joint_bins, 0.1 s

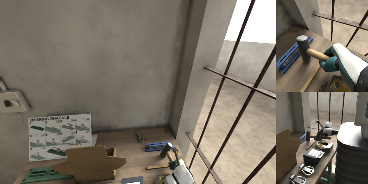R joints -11 11 100 -13 -56 109, 425 -338 49, 59 31 -75, 15 -95 -28, 0, tips 16 48 121, 17 59 126, 4 44 122, -12 48 121, -27 52 109. Torso joints 458. Base. Camera 81 -30 789, 85 -24 -47, -27 -96 0

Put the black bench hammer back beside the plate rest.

129 133 130 142 122 133 0 127 127 128 128 127 127 128 128 128 128 128 128 128 128 128 128 128 128 128
